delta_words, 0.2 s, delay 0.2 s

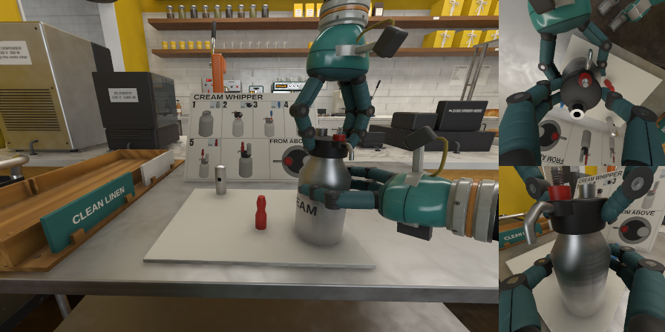R 125 122 302, -61 15 78, 79 0 61, 72, tips 0 -45 145, 12 44 146, -12 43 146. L 122 51 304, 0 100 0, -94 0 -33, 50, tips 0 34 145, 12 -34 146, -12 -34 146. Base. Head 25 17. Camera 224, 0 29 96, 100 0 0

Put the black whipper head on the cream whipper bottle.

R right 0 tipaway 0 close 15t500540489i500467493m500467493 L right 1 down 1 away 1 cw 5 close 15t500463485i500529491m500529491 B500500500 E499500
